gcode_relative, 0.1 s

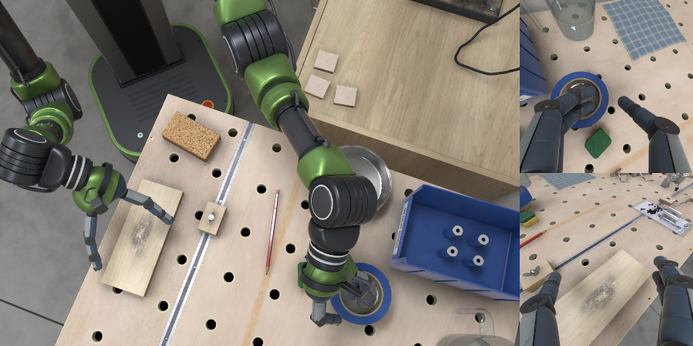R 655 -142 85, 78 5 -63, 13 -99 9, 126, tips 0 -75 146, 12 74 147, -12 74 147. L 927 156 115, 57 13 -81, 32 -95 7, 32, tips 0 25 146, 12 -24 147, -12 -24 147. Camera 842 38 930, -23 10 -97, 42 91 -1

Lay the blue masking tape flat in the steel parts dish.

T2 G91 G1 X0.7 Y0.2 Z-10.5 A-0.1 B0.2 C-0.1 S31.7
